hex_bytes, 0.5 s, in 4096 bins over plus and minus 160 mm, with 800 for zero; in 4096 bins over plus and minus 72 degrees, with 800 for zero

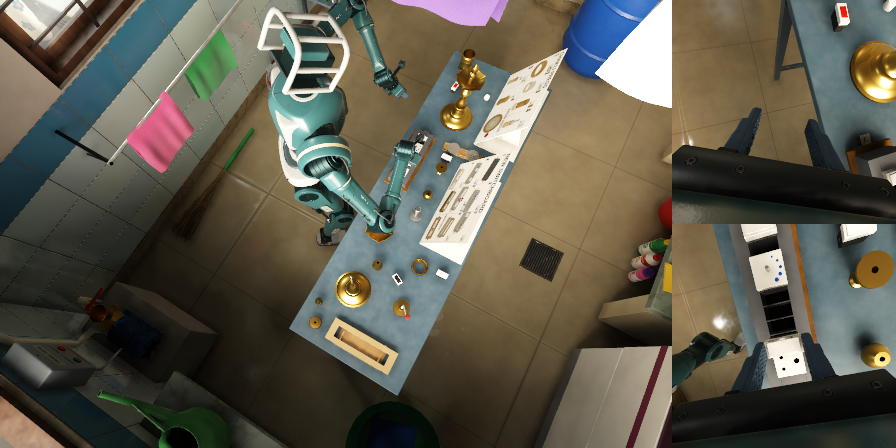R 207 1577 787, 14 96 24, 86 0 -51, 44. L 198 1564 1133, 44 85 30, 57 0 -82, 56. Base. Camera 2437, -6 95 31, 100 6 0

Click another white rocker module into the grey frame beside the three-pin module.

7C87ED8B3800800800A728008008008008008007DB800800800
